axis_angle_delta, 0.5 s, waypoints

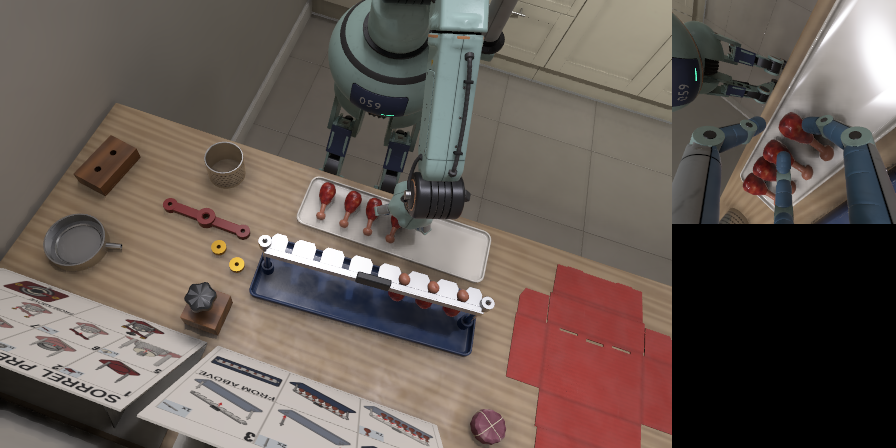R 393 118 55, -40 -9 -91, 92 -9 -39, 47, tips 0 -32 146, 27 16 146, -28 16 147. Base. Camera 908 41 910, -46 -5 -89, -27 96 9

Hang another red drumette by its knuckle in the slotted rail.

position: 0.0 -0.2 -2.8; rotation: 0.09 -0.41 0.91 0.2; gripper: 4.8; thumb: 0.0 0.0 0.0; index: 0.0 0.0 0.0; middle: 0.0 0.1 -0.1
base: 0.0 0.0 0.0
